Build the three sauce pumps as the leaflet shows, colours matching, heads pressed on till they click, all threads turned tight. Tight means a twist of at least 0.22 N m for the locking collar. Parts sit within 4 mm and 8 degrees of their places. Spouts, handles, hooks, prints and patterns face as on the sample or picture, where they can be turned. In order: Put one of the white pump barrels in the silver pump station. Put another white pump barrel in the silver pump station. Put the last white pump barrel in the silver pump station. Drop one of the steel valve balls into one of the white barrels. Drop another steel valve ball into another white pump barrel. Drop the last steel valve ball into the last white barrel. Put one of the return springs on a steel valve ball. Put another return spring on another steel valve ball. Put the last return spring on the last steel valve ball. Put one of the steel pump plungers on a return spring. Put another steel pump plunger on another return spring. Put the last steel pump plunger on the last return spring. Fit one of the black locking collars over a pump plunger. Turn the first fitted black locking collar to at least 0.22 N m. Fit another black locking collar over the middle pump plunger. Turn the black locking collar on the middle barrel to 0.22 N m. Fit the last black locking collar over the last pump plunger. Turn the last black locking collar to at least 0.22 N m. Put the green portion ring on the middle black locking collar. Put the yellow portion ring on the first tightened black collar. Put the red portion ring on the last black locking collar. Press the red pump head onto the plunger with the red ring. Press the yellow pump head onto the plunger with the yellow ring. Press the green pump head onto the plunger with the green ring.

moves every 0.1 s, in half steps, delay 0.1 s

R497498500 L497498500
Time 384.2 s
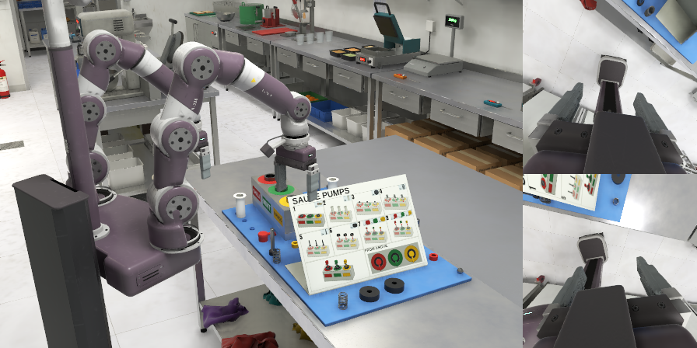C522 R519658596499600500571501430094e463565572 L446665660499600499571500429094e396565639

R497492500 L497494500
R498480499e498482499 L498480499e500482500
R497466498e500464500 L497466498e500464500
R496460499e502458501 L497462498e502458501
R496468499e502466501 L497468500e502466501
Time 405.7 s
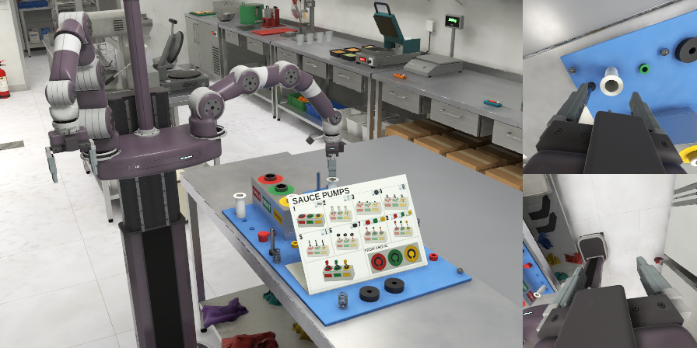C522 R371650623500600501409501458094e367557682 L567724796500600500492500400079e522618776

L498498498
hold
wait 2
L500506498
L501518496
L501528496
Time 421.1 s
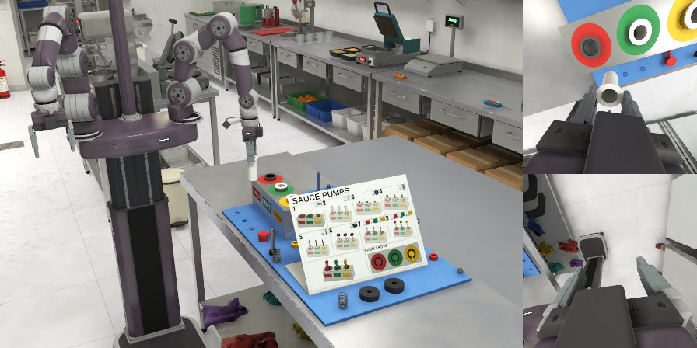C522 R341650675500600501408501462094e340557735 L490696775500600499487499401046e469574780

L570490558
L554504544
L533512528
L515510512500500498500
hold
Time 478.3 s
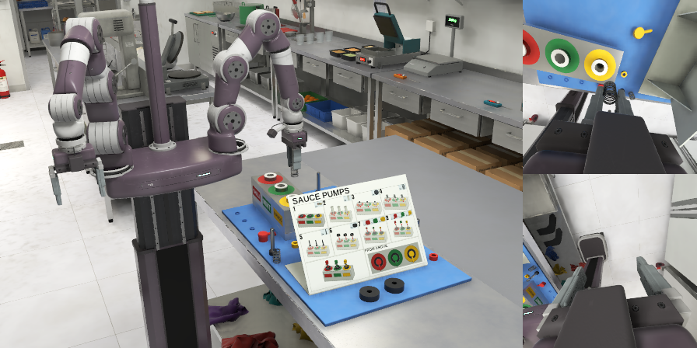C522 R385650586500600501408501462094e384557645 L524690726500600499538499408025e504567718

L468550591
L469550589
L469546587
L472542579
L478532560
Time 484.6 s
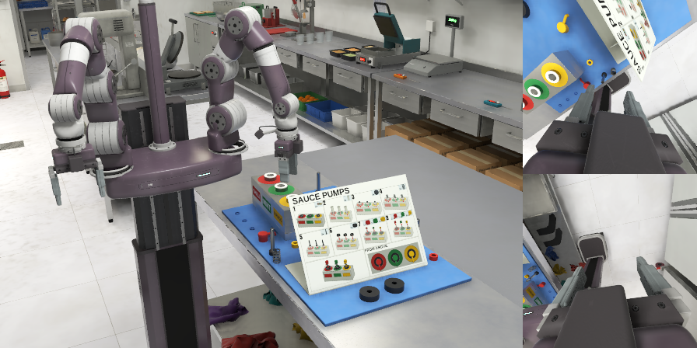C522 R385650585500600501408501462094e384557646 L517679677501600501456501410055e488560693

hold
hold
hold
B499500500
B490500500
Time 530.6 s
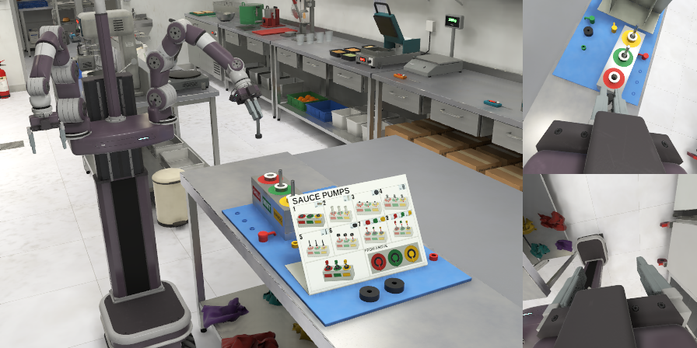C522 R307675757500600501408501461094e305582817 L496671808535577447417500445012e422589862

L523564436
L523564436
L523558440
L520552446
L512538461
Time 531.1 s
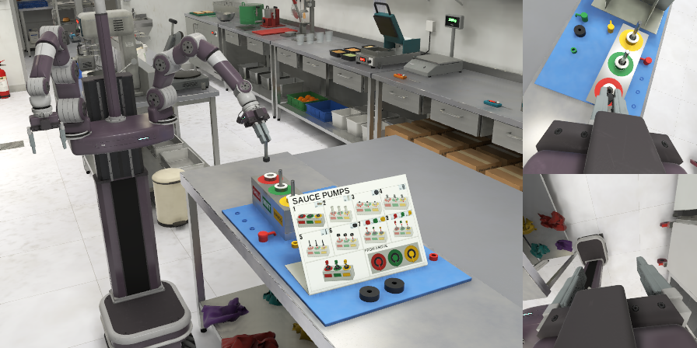C522 R307675756500600501408501461094e305582817 L503689790535577447417500445012e435602849

L507524475
L503508488
L500500498498500500500
hold
hold
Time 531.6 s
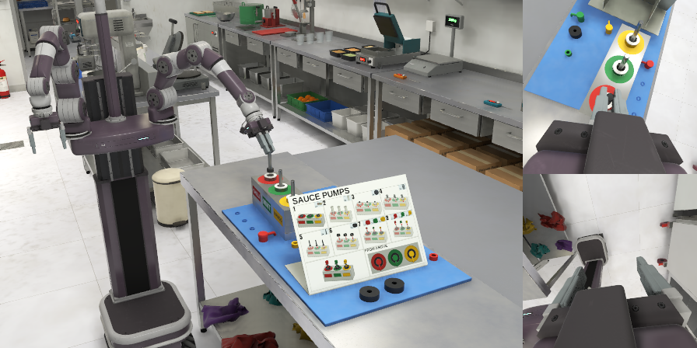C522 R306675757500600501408501461094e305582817 L505696784536577447417500444012e439608845

hold
hold
L498508502
L498518504
L498520504
L498520502
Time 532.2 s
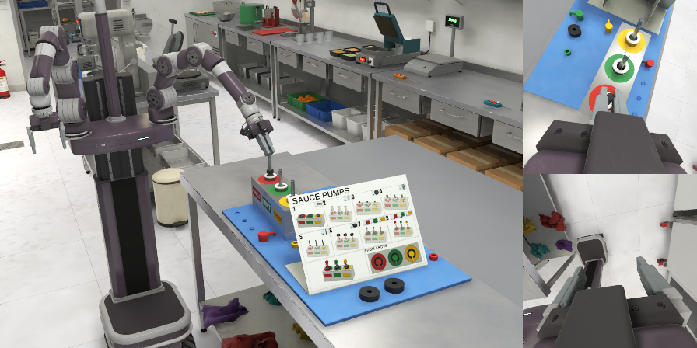C522 R306675757500600501408501461094e305582817 L505698784536577446417500445012e439610845

L498526502
L496536502
L498538502
L498536502
L498522502
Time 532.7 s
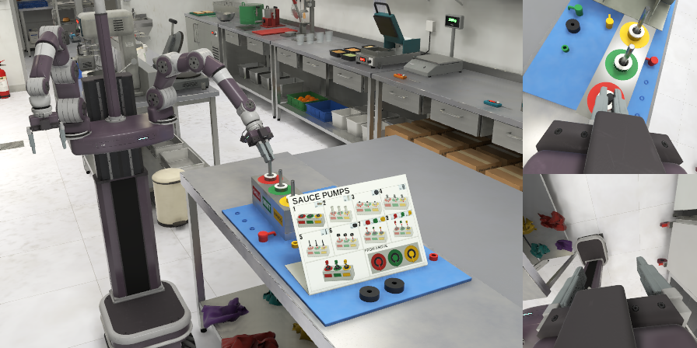C522 R306675757500600501408501461094e305582817 L505705784536576446417500445012e441616844

hold
hold
L498500502500500500517
L498496502
L498482502
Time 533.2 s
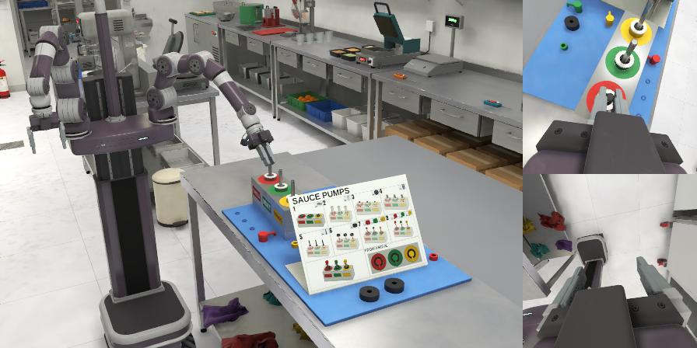C522 R306675757500600501408501461094e305582817 L505708784536576446417500445029e441618844

L498466504500500500507
L498444504
L498426502500500500540
L498414500500500500540
L498410500500500500523
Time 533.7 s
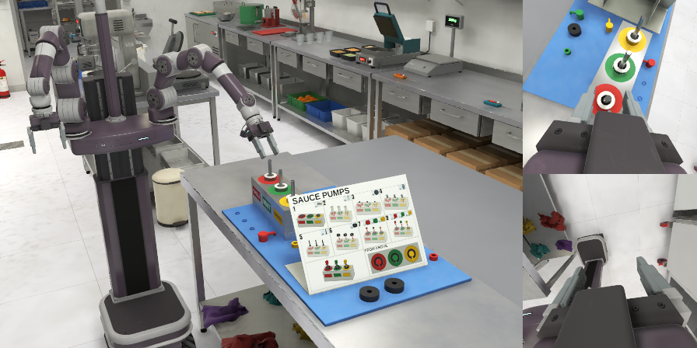C522 R306675757500600501408501462094e305582817 L505697784536576446417500444066e439609845

L498414502
L498422502
L500442502
L500462502
L498480500
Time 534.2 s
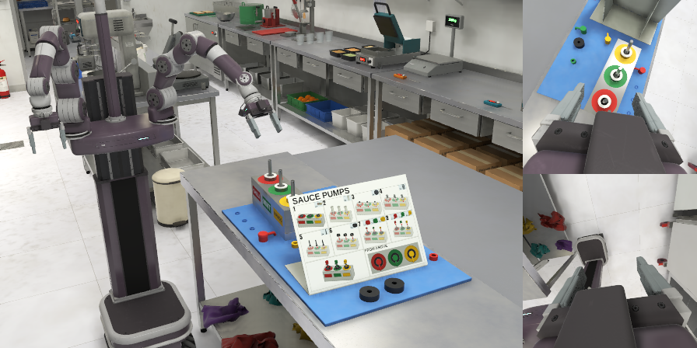C522 R306675757500600501408501461094e305582817 L505676784536576446417500444089e434598848

L498492500
hold
hold
hold
hold
hold
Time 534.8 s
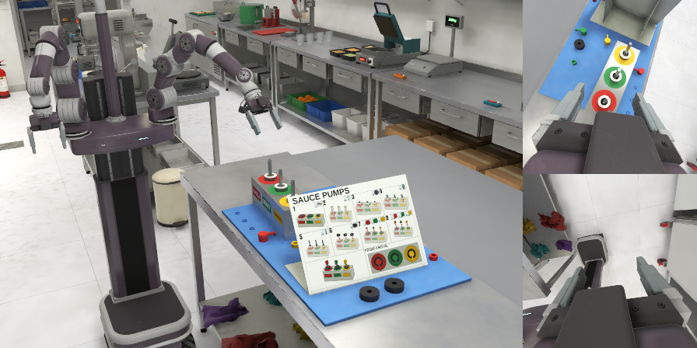C522 R306675757500600501408501461094e305582817 L505674784536576446417500444089e433597848

L496496502
hold
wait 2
B501500500
B505500500
B510500500
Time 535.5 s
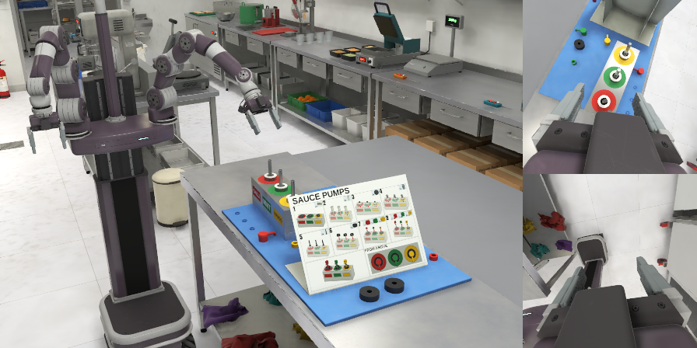C522 R307675756500600501408501462094e305582817 L505674784536576446417500444089e433597848

L500500498 B515500500
B520501500
B525501500
B530501500
B535501500
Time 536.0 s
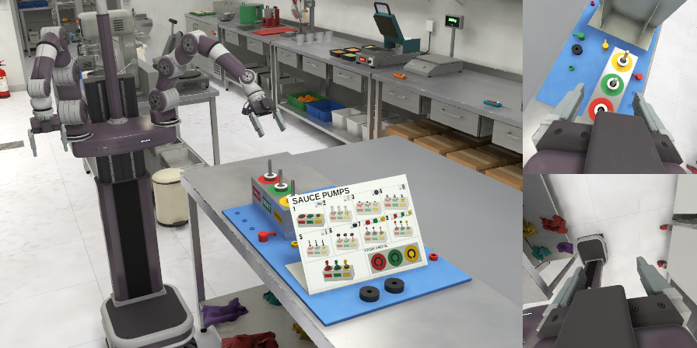C522 R311675747500600501408501461094e309582808 L509674774536576446417500444089e437597840

B539501501
B543501501
B547501500
B551501500
B554501500
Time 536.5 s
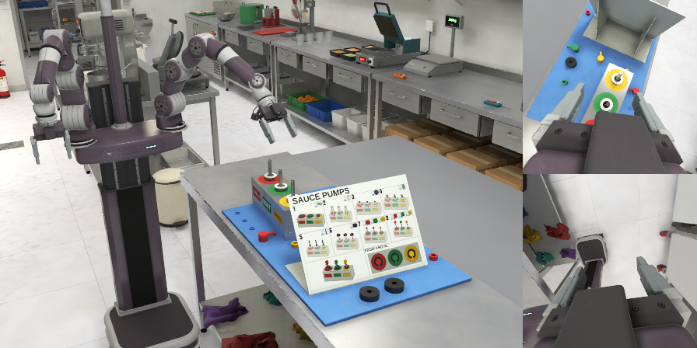C522 R320674726500600501408501461094e318582788 L519674754536576446417500444089e446597820

B557502500
B560502501
B562502501
B564501500
B566501500
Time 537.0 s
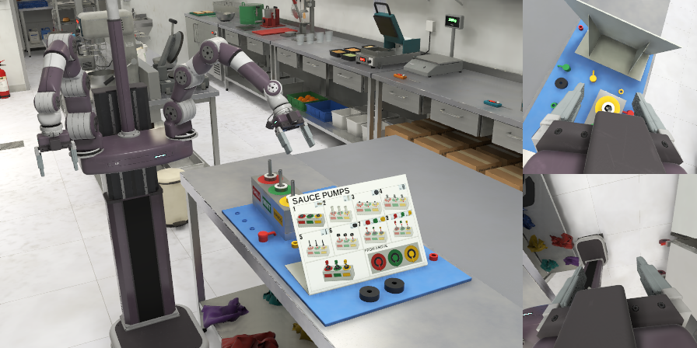C522 R334675696500600501408501461094e331582759 L533674724536576446417500444089e459597791

B567502501
B568502501
B568502500
B569502500
B568502500
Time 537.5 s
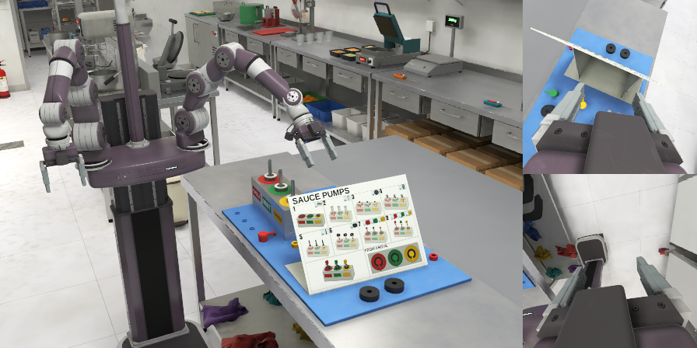C522 R350675662500600501408501461094e347582726 L548674691536576447417500444089e474597758

B567501500
B567501501
B565502501
B563502500
B560502500
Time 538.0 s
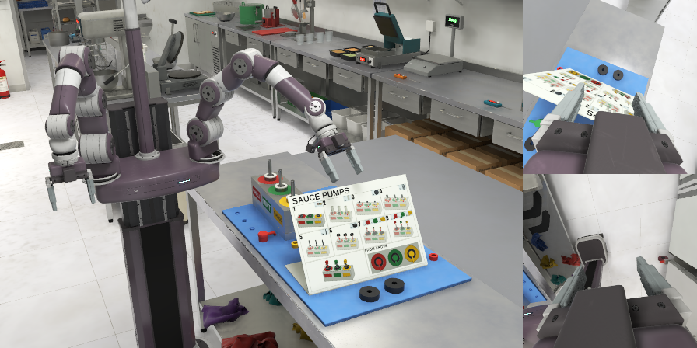C522 R365675629500600501408501461094e362582692 L563674657536576447417500444089e489597725

B557501501
B555501501
B552501500
B548502500
B544501500
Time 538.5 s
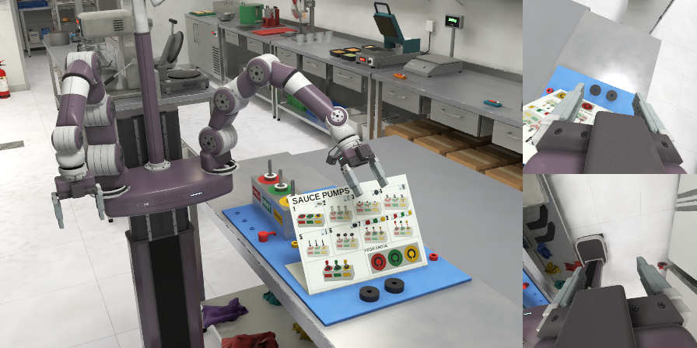C522 R377675601500600501408501461094e375582664 L576674630536576447417500444089e502597697

B540501500
B536501500
B531501500
B527500500
B522500500
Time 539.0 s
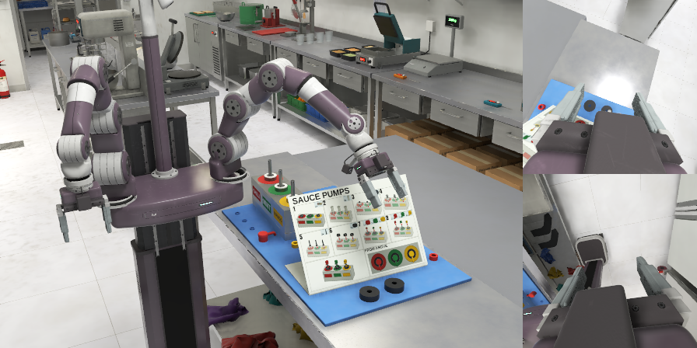C522 R386675583500600501408501461094e384582645 L584674612536577447417500444089e511596678

B516501500
B511501500
B506500500
hold
hold
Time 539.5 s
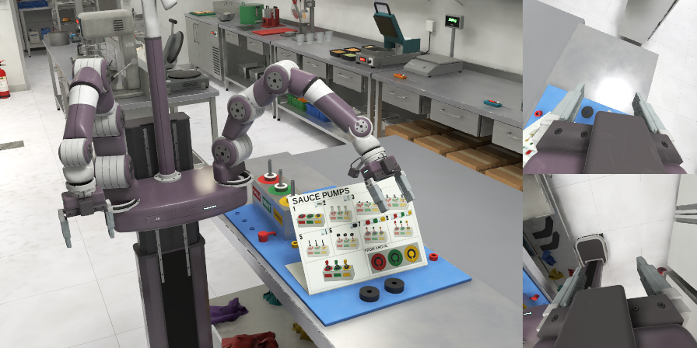C522 R389675577500600501408501461094e387582638 L587674606536577447417500444089e514596670

hold
hold
hold
hold
hold
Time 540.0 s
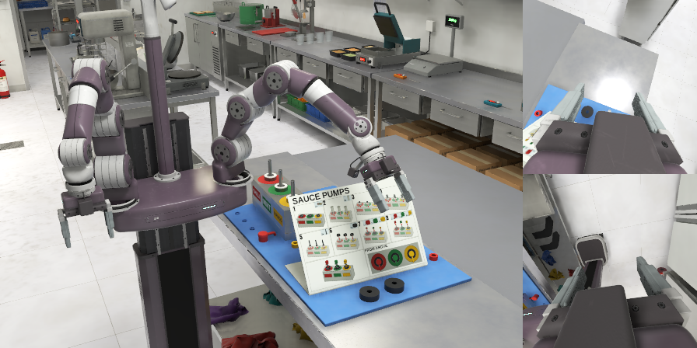C522 R389675577500600501408501461094e387582637 L587674606536576447417500444089e514597670

hold
L499512508504496502500
L500532514509490507500
L504556521515484512500
L507576525518478514500
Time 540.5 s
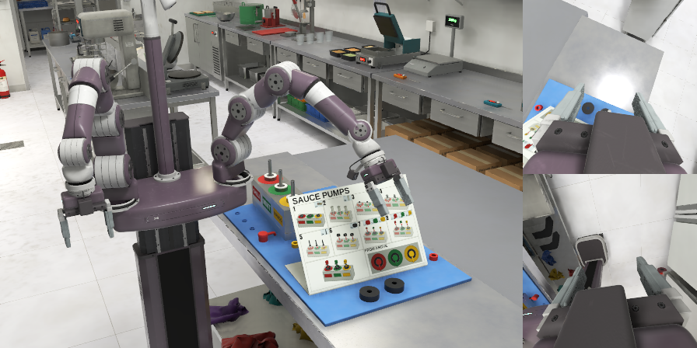C522 R389675577500600501408501461094e387582637 L587679608536580452420500440089e516598669

L507588531518476516500
L506592535518478518500
L506594537518478520500
L508592537518476520500
L504594537516476520500
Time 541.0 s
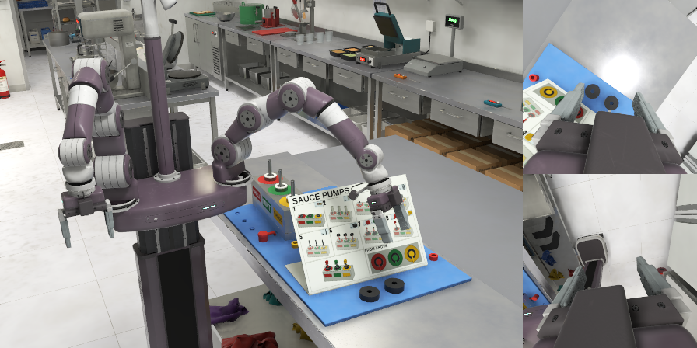C522 R389675577500600501408501461094e387582637 L590704616528593475435499424089e525608663

L500594536516476520500
L498594538516476520500
L500592538514478520500
L502588534512478521500
L505580529510478521500
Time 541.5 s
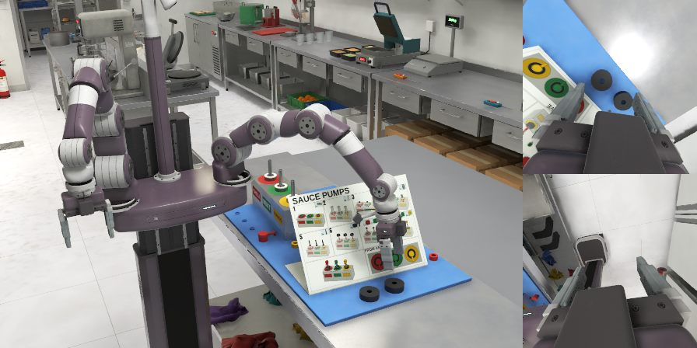C522 R389675577500600501408501461094e387582638 L591730626512599494453500412089e536627658

L508558519508482517500
L507536513507488513500
L501516506503494506500
hold
hold
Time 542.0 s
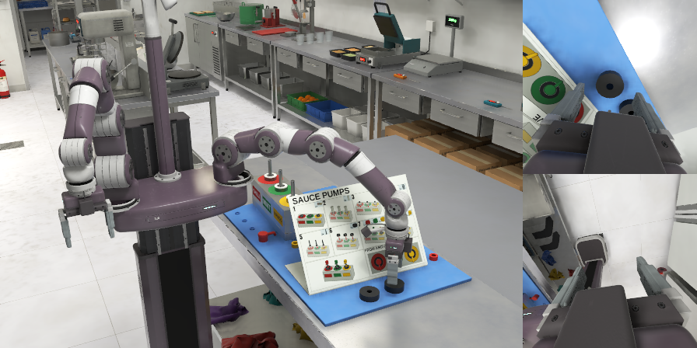C522 R389675577500600501408501461094e387582638 L592742630500600501464500407089e542645658

hold
L498498502
L498504502
L498516502
L500528500
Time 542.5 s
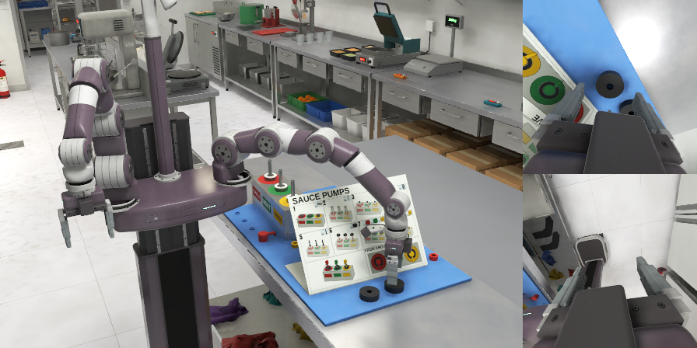C522 R389675577500600501408501461094e387582638 L592743630500600500464500407089e542646658

L500538500
L498538502
L498530502
L498516500
hold
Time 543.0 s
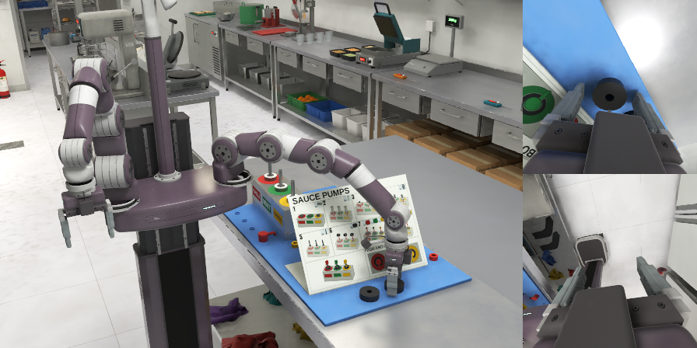C522 R389675577500600501408501461094e387582638 L592753630500600501464500407089e543654658

hold
L498498502498500500460
L498498502500500500460
L498496502500498500472
hold
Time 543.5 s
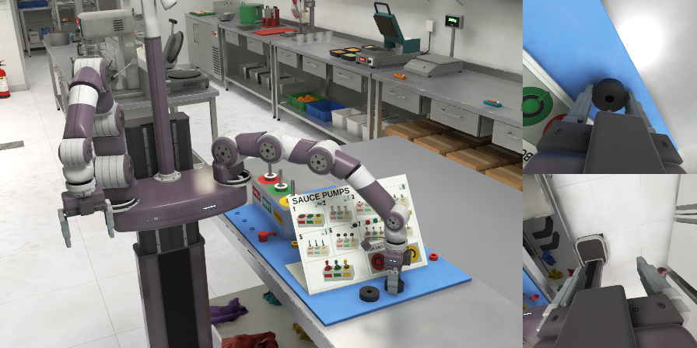C522 R389675577500600501408501461094e387582638 L592753630500600500464500407058e543655658

hold
L498498502
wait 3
L498478502500488500500
L496456504500470500500
L485432510500454500500
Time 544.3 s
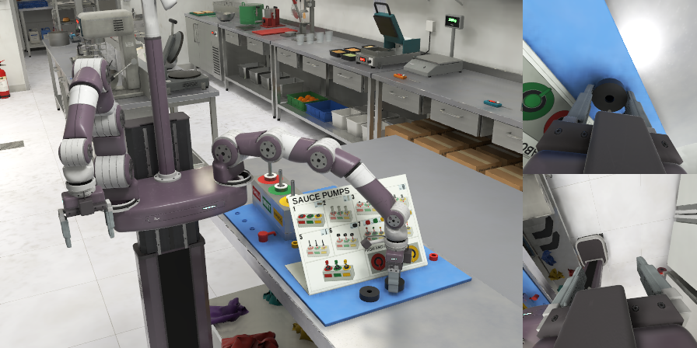C522 R389675577500600501408501461094e387582638 L593750630500600500471500404058e543653658

L472414519500442500500
L465400528500434500500
L460398534500434502500
L456402535500434502500
L456402535500432502500
